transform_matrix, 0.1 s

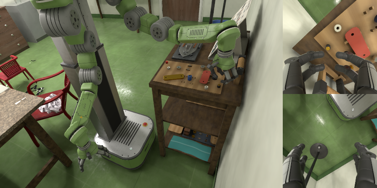R 176 -430 653, 0 0 -100, 60 80 0, 126, tips 18 -74 147, 18 74 147, -18 74 147, -18 -74 147. L 673 100 909, 8 12 -99, -78 63 1, 25, tips 18 21 130, 18 -21 130, -18 -20 130, -18 21 131. Base. Camera 692 -651 1483, -42 61 -67, 88 45 -14
right matrix: -0.797 0.604 -0.001 0.176 0.604 0.797 0.002 -0.430 0.002 0.000 -1.000 0.653; gripper: 0.126; thumb: 0.018 -0.074 0.147; index: 0.018 0.074 0.147; middle: -0.018 0.074 0.147; ring: -0.018 -0.074 0.147
left matrix: -0.627 -0.775 0.075 0.673 -0.767 0.631 0.116 0.100 -0.137 0.015 -0.990 0.909; gripper: 0.025; thumb: 0.018 0.021 0.130; index: 0.018 -0.021 0.130; middle: -0.018 -0.020 0.130; ring: -0.018 0.021 0.131
base: 0.000 0.000 0.000

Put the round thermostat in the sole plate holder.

right matrix: -0.797 0.604 -0.002 0.176 0.604 0.797 0.002 -0.430 0.002 0.000 -1.000 0.653
left matrix: -0.626 -0.775 0.087 0.678 -0.767 0.632 0.108 0.095 -0.139 0.001 -0.990 0.905; ring: -0.018 0.021 0.130
